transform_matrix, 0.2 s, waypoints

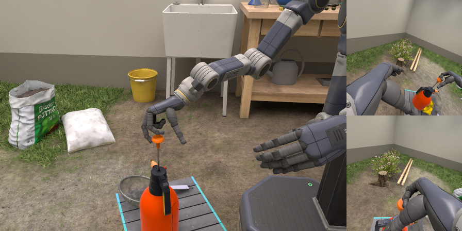R 580 233 714, 12 46 -88, 98 7 17, 63, tips 37 -32 112, 19 31 96, 5 61 127, -9 33 67, -20 34 62. L 289 416 837, 58 -56 -59, -71 -71 -2, 96, tips 15 12 123, 21 -106 124, 4 -106 125, -13 -107 122, -28 -104 102. Camera 451 955 1165, 9 -89 -45, -99 -11 0
right matrix: -0.143 0.983 0.119 0.580 0.886 0.074 0.457 0.233 0.440 0.171 -0.881 0.714; gripper: 0.063; thumb: 0.037 -0.032 0.112; index: 0.019 0.031 0.096; middle: 0.005 0.061 0.127; ring: -0.009 0.033 0.067; little: -0.020 0.034 0.062
left matrix: 0.411 -0.707 0.576 0.289 -0.430 -0.707 -0.561 0.416 0.804 -0.017 -0.595 0.837; gripper: 0.096; thumb: 0.015 0.012 0.123; index: 0.021 -0.106 0.124; middle: 0.004 -0.106 0.125; ring: -0.013 -0.107 0.122; little: -0.028 -0.104 0.102

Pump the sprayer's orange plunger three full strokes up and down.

right matrix: -0.143 0.983 0.119 0.580 0.887 0.074 0.457 0.233 0.440 0.170 -0.882 0.714; gripper: 0.062; thumb: 0.036 -0.033 0.112; middle: 0.003 0.058 0.124; ring: -0.010 0.033 0.067; little: -0.019 0.034 0.062
left matrix: 0.410 -0.706 0.577 0.289 -0.431 -0.707 -0.560 0.416 0.804 -0.019 -0.595 0.837
